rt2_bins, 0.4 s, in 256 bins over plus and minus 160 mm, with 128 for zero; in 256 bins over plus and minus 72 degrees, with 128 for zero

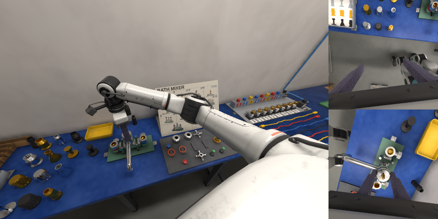R 528 -48 137, 0 0 -100, 100 -3 0, 45. L 319 360 311, 0 0 -100, 0 -100 0, 128. Base. Head -30 40. Camera 144 -42 578, 66 -38 -64, -50 -87 0

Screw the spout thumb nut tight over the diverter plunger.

0 128 128 128 128 128 127 143 128 128 128 128 128 128 0 128 128 128 128 128
